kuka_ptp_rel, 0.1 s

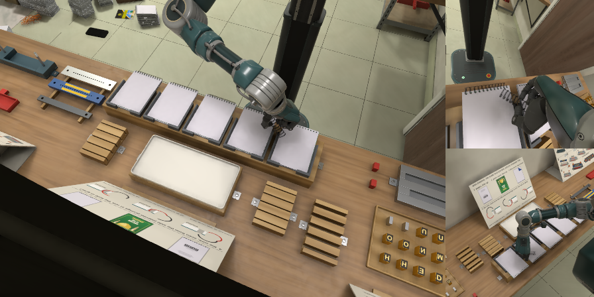R joints 53 21 -72 92 82 -85 -74, 422 42 92, 13 -12 -98, -72 67 -18, 7, tips 17 31 106, 18 62 108, 7 44 69, -10 41 61, -22 40 55. Torso joints 788. Base. Camera 935 83 817, -46 -18 -87, -38 93 1

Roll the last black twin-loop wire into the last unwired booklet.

PTP_REL {A1 1.51, A2 -1.11, A3 -2.77, A4 -0.34, A5 1.37, A6 -1.57, A7 -6.49}
GRIP(5.4)
